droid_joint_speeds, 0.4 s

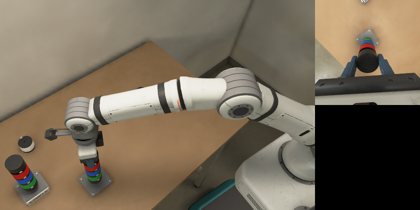R joints -58 55 56 0 69 169, 430 605 199, 0 0 -100, 94 -35 0, 49. Torso joints 570. Camera 33 712 1009, 45 -39 -80, -56 -83 9

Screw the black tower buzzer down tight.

[0.00, 0.00, 0.01, 0.00, -0.01, -1.36, 0.46, 0.000]
